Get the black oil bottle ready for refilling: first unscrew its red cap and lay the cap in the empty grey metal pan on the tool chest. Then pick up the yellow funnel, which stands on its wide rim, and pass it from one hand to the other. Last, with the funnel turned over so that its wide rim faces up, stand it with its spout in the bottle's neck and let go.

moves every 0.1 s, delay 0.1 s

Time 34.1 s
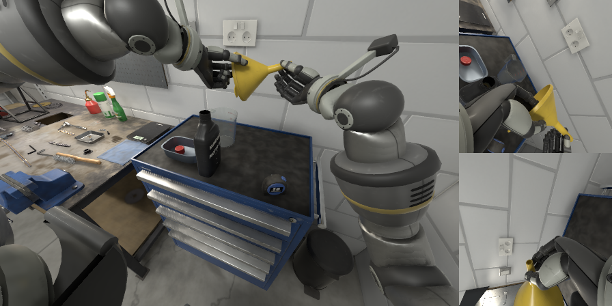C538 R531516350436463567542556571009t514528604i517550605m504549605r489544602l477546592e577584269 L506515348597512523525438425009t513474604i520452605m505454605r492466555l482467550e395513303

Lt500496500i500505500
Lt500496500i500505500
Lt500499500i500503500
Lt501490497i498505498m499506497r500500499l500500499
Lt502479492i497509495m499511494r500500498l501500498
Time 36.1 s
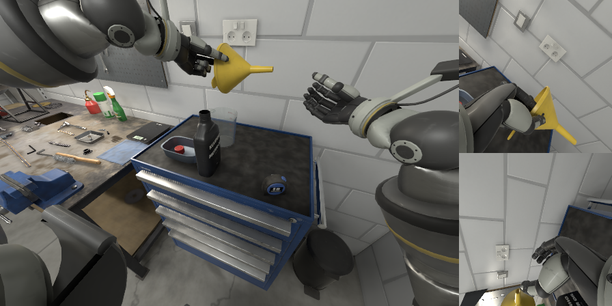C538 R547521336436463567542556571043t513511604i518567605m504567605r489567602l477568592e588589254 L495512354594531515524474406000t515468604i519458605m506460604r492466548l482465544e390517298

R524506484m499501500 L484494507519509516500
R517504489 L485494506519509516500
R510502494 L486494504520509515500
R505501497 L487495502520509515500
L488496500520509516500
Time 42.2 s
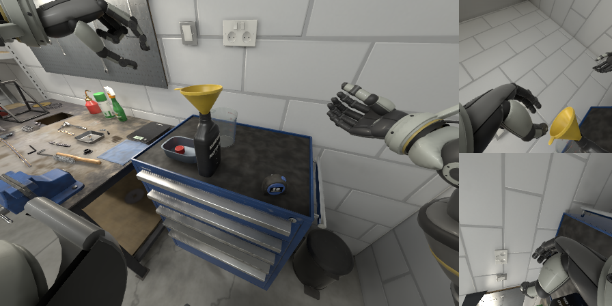C538 R557524330436463567542556572045t513511604i518568605m503568605r489568602l477570591e597590242 L456507335551572547445570454026t513480604i520441605m505441605r492466555l482467550e375545269

done
